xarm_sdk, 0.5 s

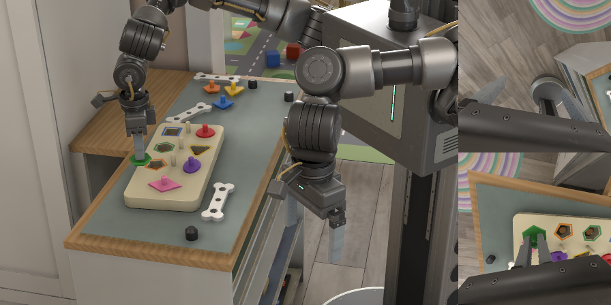R 566 -297 127, 1 0 -100, -41 -91 0, 13. L 540 330 259, 0 0 -100, 0 -100 0, 110. Base. Camera 1169 1142 1024, -44 -74 -51, -85 53 -4
right.set_servo_cartesian([566.3, -297.4, 126.8, -179.9, -0.3, -24.3])
right.set_gripper_position(99)
left.set_servo_cartesian([540.4, 330.5, 258.6, 179.9, 0.1, 0.0])
left.set_gripper_position(850)
base.move(0.0, 0.0, 0.0)

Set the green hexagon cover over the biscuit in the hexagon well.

right.set_servo_cartesian([471.3, -393.3, 124.2, -180.2, 0.0, -6.5])
right.set_gripper_position(52)
left.set_servo_cartesian([540.1, 330.5, 258.7, 180.0, 0.0, 0.0])
